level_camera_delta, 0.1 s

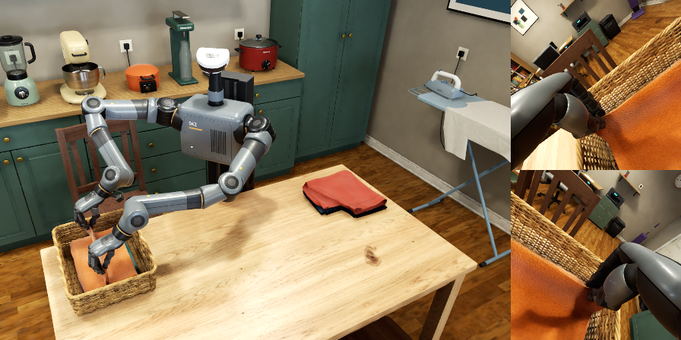R -592 1027 1230, -14 99 -7, -87 -16 -46, 0, tips 13 32 123, 23 46 123, 6 51 126, -13 48 121. L -479 1030 1031, -13 99 -8, 87 16 47, 0, tips 16 -34 124, 24 -51 125, 6 -51 125, -13 -48 121. Base. Camera 1915, 2 53 85, 100 -3 0

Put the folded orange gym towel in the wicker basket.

R490517495498500505500t508536484i499482490m500487493r499501500 L489518494498500504500t506465483i498522489m500511494r499499500 B500500500
